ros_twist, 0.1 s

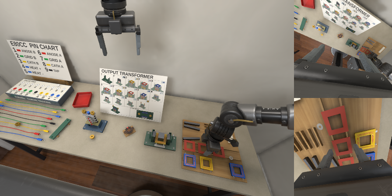R 452 -238 42, 0 0 -100, -100 0 0, 65. L 539 195 499, 0 0 -100, 24 -97 0, 110. Base. Camera 127 16 735, 65 13 -74, 20 -98 0

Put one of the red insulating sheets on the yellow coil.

right_twist: {linear: {x: 0.001, y: 0.000, z: -0.052}, angular: {x: 0.00, y: 0.00, z: 0.00}}
right_gripper: {position: 0.065}
left_twist: {linear: {x: 0.000, y: 0.000, z: 0.000}, angular: {x: 0.00, y: 0.00, z: 0.00}}
left_gripper: {position: 0.110}
cmd_vel: {linear: {x: 0.000, y: 0.000}, angular: {z: 0.00}}
